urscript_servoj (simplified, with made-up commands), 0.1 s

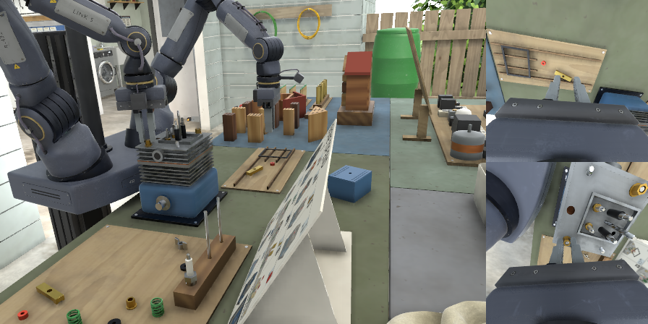R joints -6 8 31 128 -23 59 111, 275 -101 204, 0 0 -100, 87 50 0, 14. L joints 12 25 16 104 -32 57 -147, 446 243 154, 0 0 -100, 22 -98 0, 26. Torso joints 524. Base. Camera 926 -806 462, -45 82 -34, 88 47 -5
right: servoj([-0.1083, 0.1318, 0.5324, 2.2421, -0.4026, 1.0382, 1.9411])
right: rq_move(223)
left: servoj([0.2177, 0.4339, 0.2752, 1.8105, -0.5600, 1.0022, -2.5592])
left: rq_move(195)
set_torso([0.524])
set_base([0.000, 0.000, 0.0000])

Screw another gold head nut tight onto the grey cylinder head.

right: servoj([-0.1085, 0.1272, 0.5314, 2.2439, -0.3993, 1.0404, 1.9487])
right: rq_move(255)
left: servoj([0.2177, 0.4331, 0.2752, 1.8114, -0.5600, 1.0019, -2.5589])
set_base([0.000, 0.000, -0.0001])
